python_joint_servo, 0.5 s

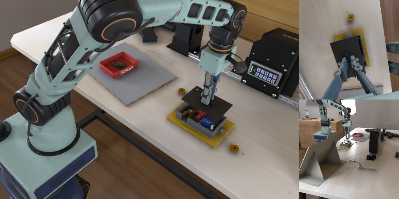R joints 80 34 63 98 -32 68 -98, 429 -268 109, 1 0 -100, -100 0 -1, 13. Torso joints 382. Base. Camera -205 -543 697, 57 46 -68, 65 -76 4
arm.servo_j([1.397, 0.587, 1.107, 1.711, -0.554, 1.195, -1.713])
arm.gripper.move(0.013)
torso.move(0.382)
base.move(0.000, 0.000, 0.000)

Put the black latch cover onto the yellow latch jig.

arm.servo_j([1.453, 0.579, 1.116, 1.787, -0.557, 1.143, -1.733])
arm.gripper.move(0.000)
